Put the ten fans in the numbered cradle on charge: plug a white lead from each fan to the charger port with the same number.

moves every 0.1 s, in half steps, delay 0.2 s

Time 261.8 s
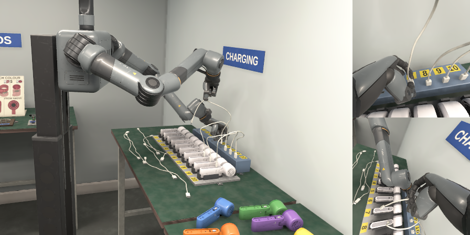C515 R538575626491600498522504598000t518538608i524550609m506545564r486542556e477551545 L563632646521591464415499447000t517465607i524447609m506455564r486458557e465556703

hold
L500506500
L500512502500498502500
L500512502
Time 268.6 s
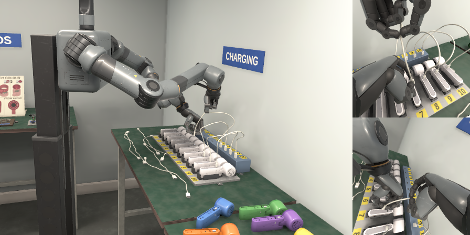C515 R541590630491600498522504598000t517535607i525558608m506544571r487541563e476555550 L528620629502587452405486471000t516465608i524448609m506456569r487460561e455550718

R491442439 L517542509509474491500i499513491m500500497r500499497
R491448443 L517540507509476491500
R492462459 L513540507507480493500m500500497r500499498
R496476476 L510538505506486495500
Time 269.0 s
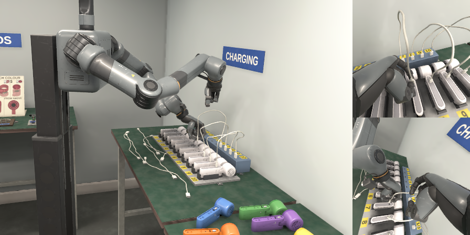C515 R540578618491600499522503598006t517530608i525562609m506544575r487540566e475553540 L532628631516590459412495453000t516465608i524448609m506456566r487459558e455558712

R497490490 L506530503504492498500
L502520502m500499499r500499499
hold
L498502500
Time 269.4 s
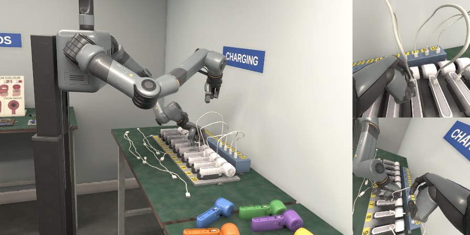C515 R539575615491600498522503598006t517530608i525562609m506544575r487540566e475552538 L534634632521590463415498447000t516465608i524448609m506456564r487458557e455562708

hold
hold
R500498500
hold
L500500500
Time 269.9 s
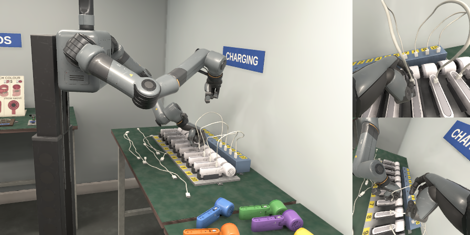C515 R539575615491600498522504598006t517530608i525562609m506544575r487540566e475552538 L534635632521590463415498447000t516465608i524448609m506455563r486457556e455563708

L500506498500498500500
L500510496502498502500
L500510498502498502500
L502508500
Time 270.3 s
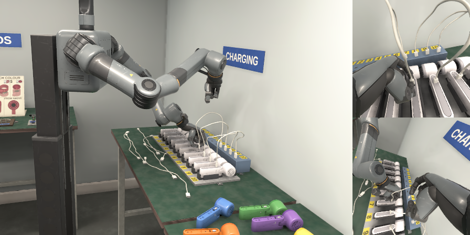C515 R539575615491600498522504598006t517530608i525562609m506544575r487540566e475552538 L534636631521591464416498446000t516465608i524448609m506455563r486457556e455563707

L500508500
L500508500e504498498
L500510500
L500510498
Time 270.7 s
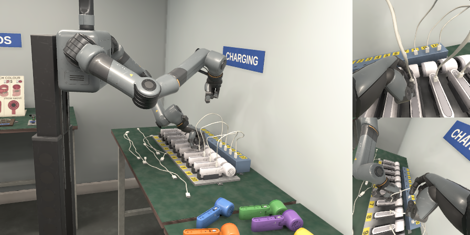C515 R539575615491600498522504598006t517530608i525562609m506544575r487540566e475552538 L534638631521591464416498446000t516465608i524448609m506455563r486458556e455564706

L498510498
hold
hold
L500506500
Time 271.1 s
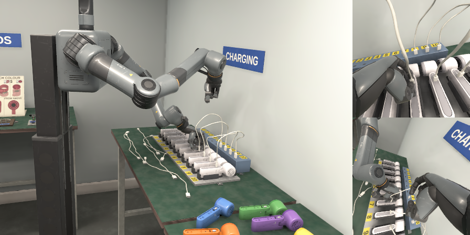C515 R539575615491600498522504598006t517530608i525562609m506544575r487540566e475552538 L534638631521591464416498446000t517465607i524448609m506455563r486457556e456564706

hold
L500508500t504485492i499514490
L498514498498500500500t504484492
L498516498498502500500
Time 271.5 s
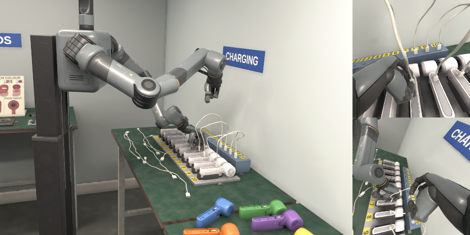C515 R539575615491600498522504598006t517530608i525562609m506544575r487540566e475552538 L534639631521591464416498446000t517465607i524448609m506455563r486457556e456564706

L498518498i499515490
L498516498502500496500
L496516496503500492500
L498516498502500498500
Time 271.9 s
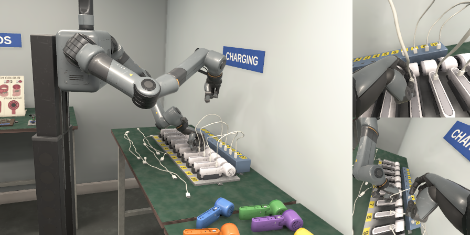C515 R539575615491600498522504598006t517530608i525562609m506544575r487540566e475552538 L534640631522590463415498447000t517465607i524448609m506455563r486457556e455565706

L500516500495500514500
L500516498495500516500
L498514498500500502500
L496512498503500494500
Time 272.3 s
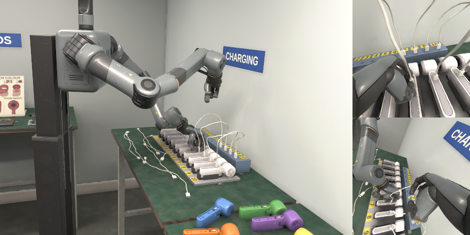C515 R538575615491600498522504598006t517530608i525562609m506544575r487540566e475552538 L534640631520590462416496447000t517465607i524448609m506455563r486457556e455565706

L498506498
L498504498500500502500
hold
hold
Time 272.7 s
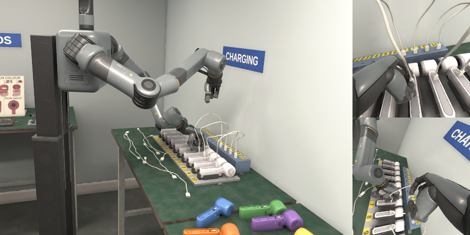C515 R539575615491600498522504598006t517530608i525562609m506544575r487540566e475552538 L534640631521590463416498447000t517465607i524448609m506455563r486457556e455565706

L498502498t503488494i499512492
L498500498t501496498i500504497
Lt500501500i500499500
L498498500t500502500
L497490508t500503500i500498500e503488512
L492480523t500503500i500498500
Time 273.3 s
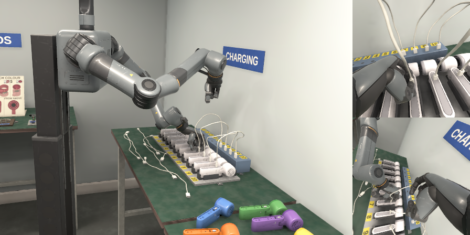C515 R539575615491600498522504598006t517530608i525562609m506544575r487540566e475552538 L534640631521590462415497447000t517466607i525446609m506455563r486457556e454565706

L483466540t500506500i501493499m500500502r500501502
L474454548t500510500i501487499m500501505r500501505
L467452541t500508501i501488500m500502507r500501505
L467456531m500501508r500501505
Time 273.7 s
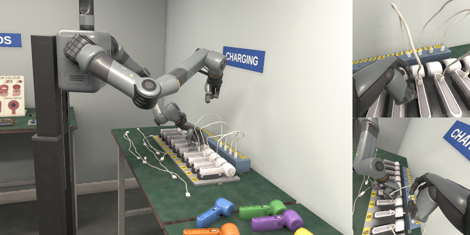C515 R539575614491600498522504598006t517530608i525562609m506544575r487540566e475552538 L531634637521590463415497447005t517470607i525442609m506455564r487458557e453561711

L473468516t500500501m500500506r500501505e486474527
L485480507t500499500r500501505
L494490503m500500502
L498498500
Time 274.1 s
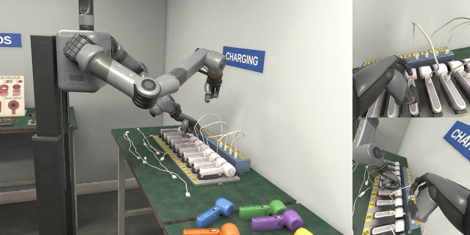C515 R539575615491600498522504598006t517530608i525562609m506544575r487540566e475552538 L525626643521590463416498447015t517476608i526432609m506456574r487460565e448554721

Lm500500501
hold
L498500498
L491500487
L481500472
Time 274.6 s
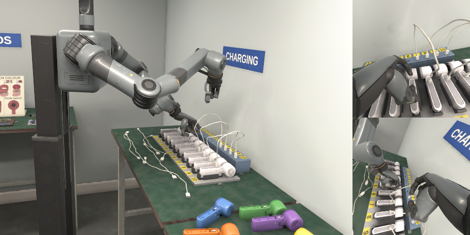C515 R539575615491600498522504598006t517530608i525562609m506544575r487540566e475552538 L524625643521590463416497447015t517476608i526432609m506456575r487460567e448554721

L467500449
L458498433e511530469
L458498433e513528467
L463498443e511526469
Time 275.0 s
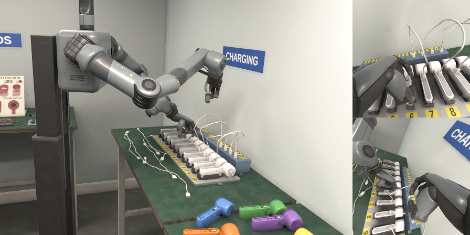C515 R539575615491600498522504598006t517530608i525562609m506544575r487540566e475552538 L518625633521590462416497447015t517475608i526432609m506456575r487460567e449559717

L472500458
L484500473
L493500489
L498500498
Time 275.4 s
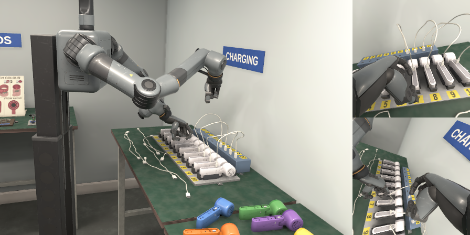C515 R539575615491600498522504598006t517530608i525562609m506544575r487540566e475552538 L512625624521590463416497447015t517475608i526432609m506456575r487460567e450563712

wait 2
B500500498
B500500492
B500500483
B500500473
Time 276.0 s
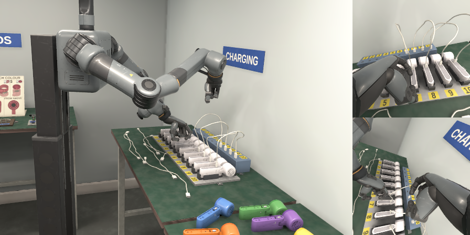C515 R539575614491600498522504598006t517530608i525562609m506544575r487540566e474552538 L512625623521590462415497447015t517475608i526432609m506456575r487460567e451564711

R500500496 L500500496 B500500465
B500500457
R500500496500502500500 B500500451
B500500444
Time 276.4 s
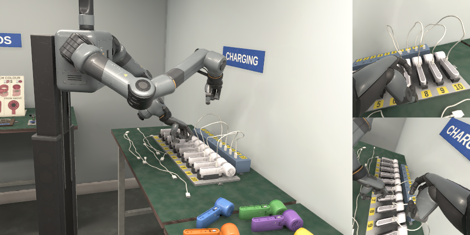C515 R539575602491600499530504595006t517530608i525562609m506544575r487540566e467552530 L512625613518590461411497454015t517476608i526432609m506456575r487460567e460564705

R498500498 B500500438
L500498498 B500500432
B500500427
B500500422
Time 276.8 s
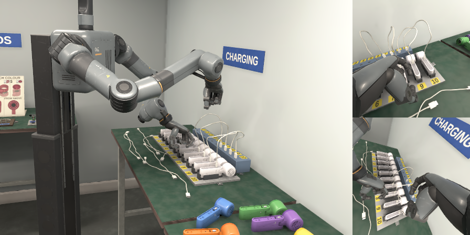C515 R536575580491600500545504589006t517530608i525562609m506544575r487540566e455552521 L511625595512590459405497468015t517475608i526432609m506456575r487460567e472564695

L498500498 B500500420
B500500417
B500500417
B500500416
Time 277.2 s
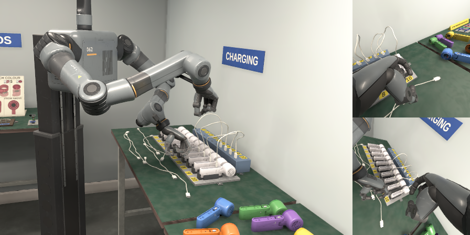C515 R523575544491600503566504575006t517530608i525562609m506544575r487540566e426553506 L503625565501590457400497493015t517475608i526432609m506456575r487460567e492564668

B500500417
B500500418
B500500421
B500500425
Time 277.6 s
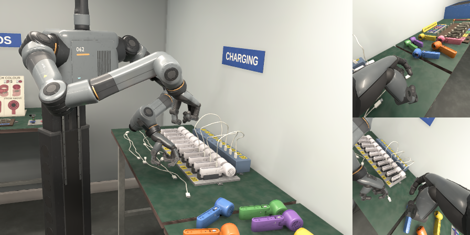C515 R502575514492600505582504556006t517530608i525562609m506544575r487540566e399553501 L488625539490590458402497518015t517475608i526432609m506456575r487460567e503564642

B500500430
B500500434
B500500440
B500500448
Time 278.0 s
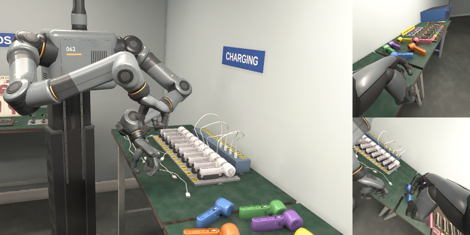C515 R477575492493600507593504537006t517530608i525562609m506544575r487540566e375553502 L469625519481590462408497539015t517475608i526432609m506456575r487460567e507564617

L502500502 B500500455
R502500502 B500500463
B500500471
B500500480
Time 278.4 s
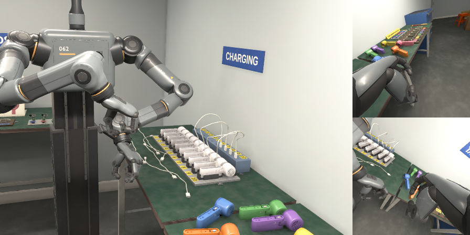C515 R458575480495600508597504522006t517530608i525562609m506544575r487540566e360553505 L454625509475590465415497553015t517475608i526432609m506456575r487460567e507564601

B500500488
R504500502 L502500502 B498500495
B491500499
R500498502 B478500501
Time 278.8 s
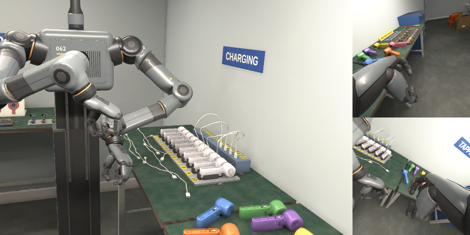C515 R451575477495600508598504517006t517530608i525562609m506544575r487540566e356553507 L449625506474590466418497557015t517476608i526432609m506456575r487460567e506564596

B465500501
B454500500
B445500500
B439500499
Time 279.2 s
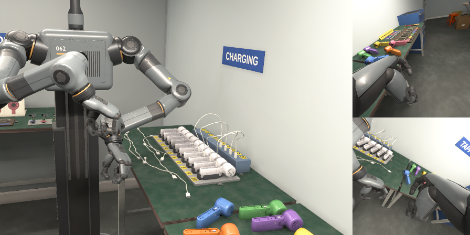C515 R448576486495599508598504517006t517530608i525562609m506544575r487540566e351552519 L445626515473590467418497557015t517475608i526432609m506456575r487460567e501564609

B438500499
B440500499
B445500500
B451500500
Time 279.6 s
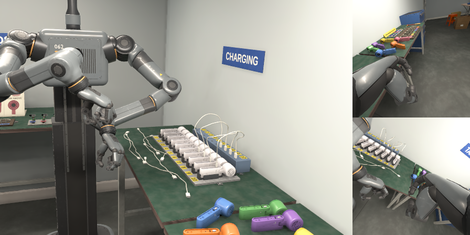C515 R437575512495600508598504517006t517530608i525562609m506544575r487540566e341552544 L435625540473590466418497557015t517475608i526432609m506456575r487460567e491564633

B462500500
B475500500
B488500500
B497500504
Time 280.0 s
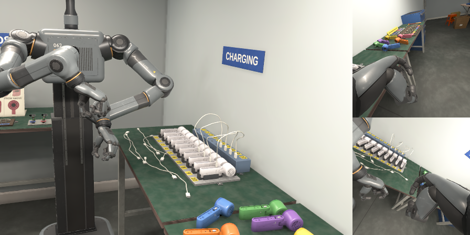C515 R429574530495600507599504517006t517530608i525562609m506544575r487540566e334552560 L427624559474590466418498557015t517476608i526432609m506456575r487460567e485564649

B501500512
B501500523
R503498506500498500500 L502498504 B500500535
B500500544
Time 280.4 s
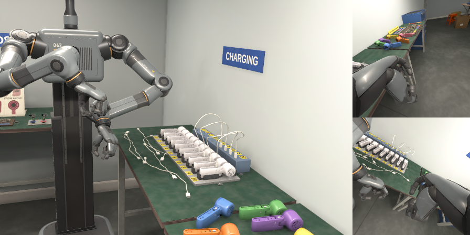C515 R432576531495600508598504519006t517530608i525562609m506544575r487540566e337552559 L429625560474590466417497556015t517475608i526432609m506456575r487460567e485564653

B500500552
R504500500 B500500559
B500500566
L500500502 B500500571
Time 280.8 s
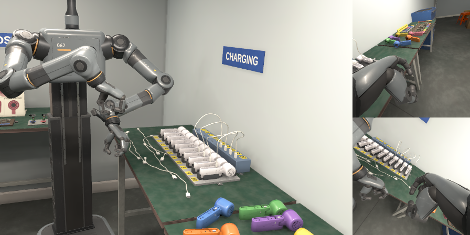C515 R450575542494600507594504533006t517530608i525562609m506544575r487540566e354552556 L443625570479590462410497544015t517475608i526432609m506456575r487460567e485564671

B500500576
L500498504 B500500580
R500500504 L502500502500498500500 B500500581
B500500582
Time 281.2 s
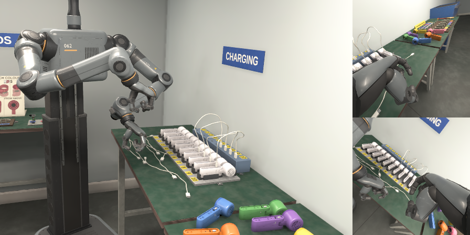C515 R475575562492600506585504552006t517530608i525562609m506544575r487540566e378552555 L462625588488590459403497524015t517476608i526432609m506456575r487460567e481564696

B500500581
B500500579
B500500576
B500500570
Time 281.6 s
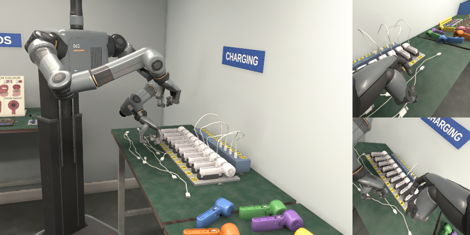C515 R497575590491600503570504571006t517530608i525562609m506544575r487540566e405552560 L478625612498590457400497499015t517475608i526432609m506456575r487460567e471564722

B500500563
L498498498 B500500556
B500500548
R498498496 B500500539
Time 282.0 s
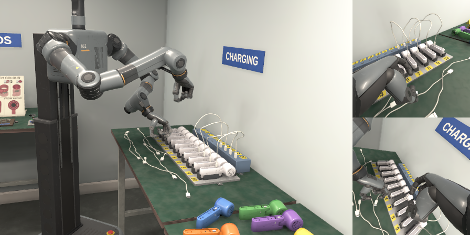C515 R509575618491600501554504584006t517530608i525562609m506544575r487540566e425552569 L487625636507590458402497478015t517475608i526432609m506456575r487460567e458564741

L500500498 B500500530
R500500496 B500500520
L500500496 B500500509
R500500496 L500500496500502500500
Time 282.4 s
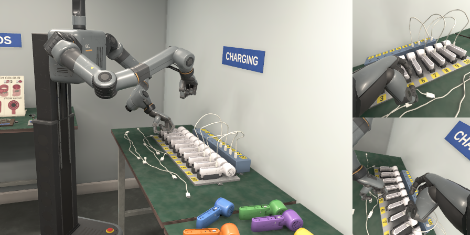C515 R514575634491600500544504590006t517530608i525562609m506544575r487540566e434552575 L489625649512590459405497468015t517475608i526432609m506456575r487460567e450564749

hold
hold
hold
hold
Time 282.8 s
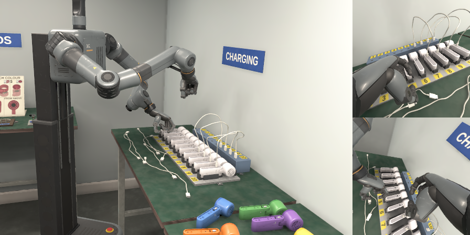C515 R514575634491600500544504590006t517530608i525562609m506544575r487540566e434552575 L489625649512590459405497468015t517475608i526432609m506456575r487460567e450564749

R489520493500504500500 L508494521500492500500
R477544484500510498500 L518488543500484500500
R466568475500514496500 L527482562500476500500
R457582468500516496500 L532478569500472500500e491478535
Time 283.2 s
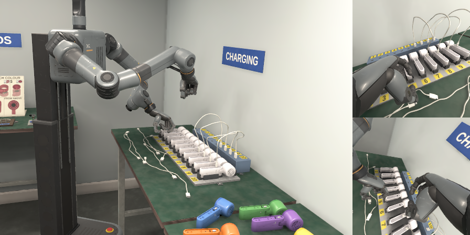C515 R513577634491600500545504589006t517530608i525562609m506544575r487540566e433553574 L490624651512590459406497466015t517475608i526432609m506456575r487460567e449563750

R453590466500518496500 L525484560502478500500e494478527
R455592466498520496500 L517490539502486500500e495486516
R455592466498520498500 L508496519500492500500e497496506
R453590468500518498500
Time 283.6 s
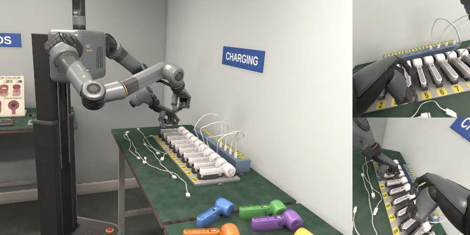C515 R503596626494600501557503582006t517530608i525562609m506544575r487540566e414567566 L497620665520590462414497449015t517475608i526432609m506456575r487460567e447559757

R453592466498518496500
R455590466498520496500
R455592468498520496500
R455590468498518496500
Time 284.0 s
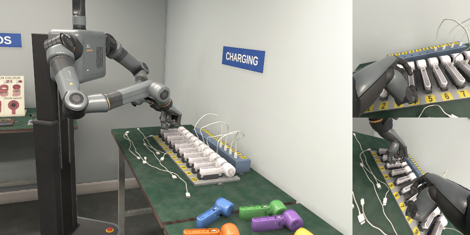C515 R495613620496600500566502575006t517530608i525562609m506544575r487540566e402573563 L498620667520590462415497447015t517475608i526432609m506456575r487460567e447559758

R457586468498518496500
R461578471498516498500
R470560479498512498500
R481540486498508498500
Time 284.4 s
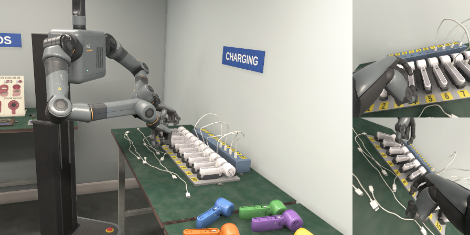C515 R484635612499600499578501563006t517530608i525562609m506544575r487540566e383579564 L497620667520590462415497447015t517475608i526432609m506456575r487460567e447559758

R492518495
R498506500500502500500
hold
hold
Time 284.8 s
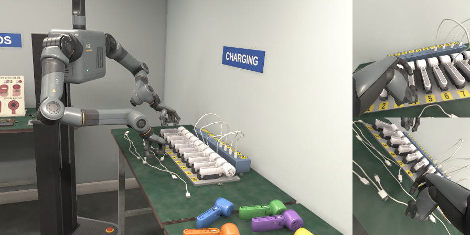C515 R480642609500600498580501559006t517530608i525562609m506544575r487540566e380580565 L497620667521590462415497447015t517475608i526432609m506456575r487460567e447559758

R500516500500498500500
R502536502500496500500
R502546502500496500500
R500546502500496502500
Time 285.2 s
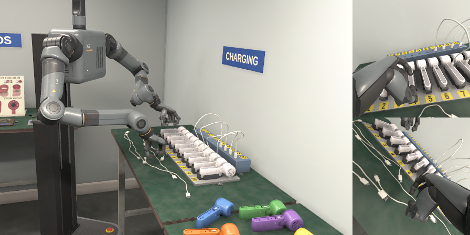C515 R481645609500600499580501560006t517530608i525562609m506544575r487540566e380581566 L497620667521590462415497447015t517475608i526432609m506456575r487460567e447559758

R500540502
R500530502
R500520500
R500512500
